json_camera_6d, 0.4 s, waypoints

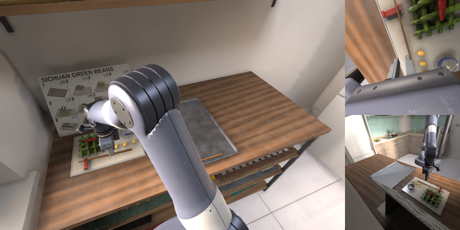R -259 152 704, -5 73 68, -32 -66 68, 18. Base. Camera 674, 0 -72 -70
{"arm": {"position": [-0.259, 0.152, 0.704], "rotation": [-0.945, 0.187, -0.269, -0.324, -0.656, 0.682], "gripper": 0.018}, "base": [0.000, 0.000, 0.000]}

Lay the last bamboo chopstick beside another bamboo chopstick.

{"arm": {"position": [-0.114, 0.155, 0.697], "rotation": [-0.949, 0.199, -0.246, -0.315, -0.658, 0.683], "gripper": 0.018}, "base": [0.000, 0.000, 0.000]}
